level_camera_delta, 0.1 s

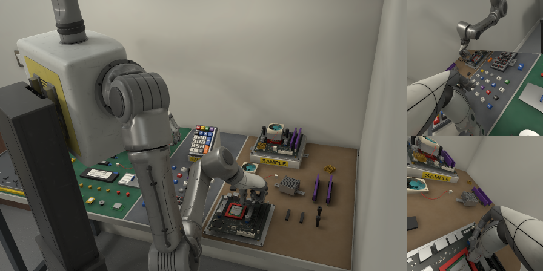R 104 845 971, 1 100 1, 98 -1 19, 1, tips 18 38 122, 20 61 123, 7 48 68, -11 46 60. L -215 747 1274, 1 100 0, -76 0 65, 104, tips 9 10 133, 25 -112 135, 7 -113 135, -11 -113 131. Base. Camera 880, -4 51 86, 100 7 0

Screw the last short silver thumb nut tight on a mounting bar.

R499499501499562499500t501513496i501487494m500500500r500500500 L500500500500500500500 B500500500
